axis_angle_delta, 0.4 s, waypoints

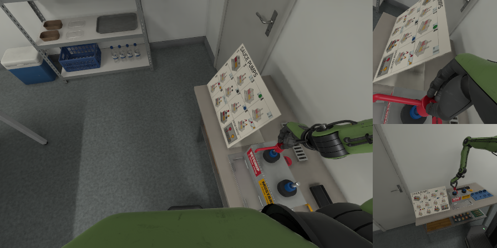R 369 -370 265, -9 5 -99, 97 -24 -10, 8, tips 14 32 124, 23 55 124, 6 56 123, -10 40 66. Base. Camera 110 2 875, 50 -2 -86, -4 -100 0

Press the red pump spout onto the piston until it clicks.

position: 0.3 -0.3 -0.2; rotation: 0.82 0.46 -0.33 0.1; gripper: 1.8; thumb: 0.2 0.2 0.0; index: 0.2 1.3 0.4; middle: 0.1 1.1 0.6; ring: 0.0 0.0 0.0
base: 0.0 0.0 0.0
